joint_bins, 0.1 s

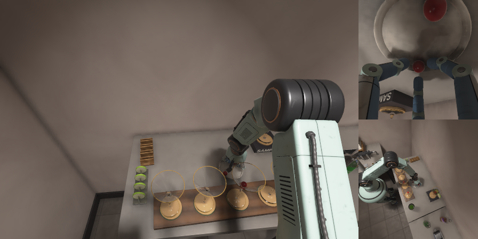R joints 8 43 108 -44 13 12, 524 -122 27, 23 -21 -95, 91 40 14, 33, tips 0 -25 147, 22 12 147, -21 12 147. Torso joints 311. Base. Camera 53 204 751, 75 -6 -66, -8 -100 0

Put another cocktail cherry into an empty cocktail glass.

128 128 128 128 128 128 60 128 128 128 128 128 128 128 128 128 128 128 128 128
